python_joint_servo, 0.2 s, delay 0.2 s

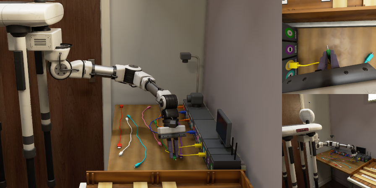R joints -19 82 96 88 -84 -63 8, 764 -315 61, 9 -34 -94, -97 -23 0, 11. Torso joints 668. Base. Camera 590 -1668 728, 2 96 -28, 100 -2 1
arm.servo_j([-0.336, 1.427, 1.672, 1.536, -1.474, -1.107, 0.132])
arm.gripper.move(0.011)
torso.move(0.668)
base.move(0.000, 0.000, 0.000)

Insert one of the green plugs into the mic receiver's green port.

arm.servo_j([-0.260, 1.464, 1.679, 1.527, -1.365, -1.113, -0.287])
arm.gripper.move(0.000)
